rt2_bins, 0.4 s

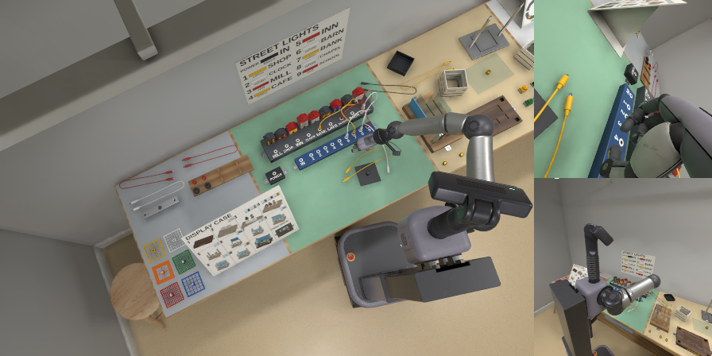R 465 76 104, 14 12 -98, -6 99 11, 11, tips 14 23 90, 15 56 92, 5 36 62, -8 34 55. Base. Camera -28 440 1687, 28 3 -96, -21 -97 -9

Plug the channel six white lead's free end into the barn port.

0 111 104 121 109 193 182 220 128 128 128 128 128 128 128 128 128 128 128 128 128 128 128
